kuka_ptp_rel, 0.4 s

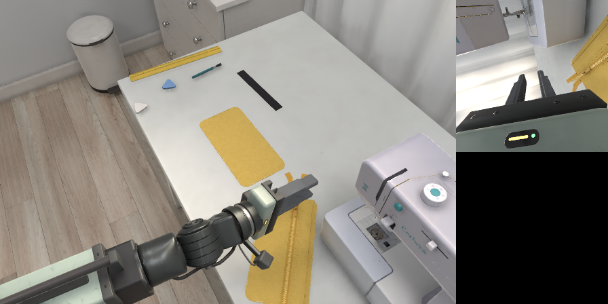R joints 95 27 39 -17 -130, 34 -793 132, 11 -97 -23, -2 23 -97, 28. Torso joints 442. Camera -279 -494 805, 56 -24 -79, -47 -88 -6

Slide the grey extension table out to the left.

PTP_REL {A1 3.72, A2 24.7, A3 -5.16, A4 -0.95, A5 5.12}
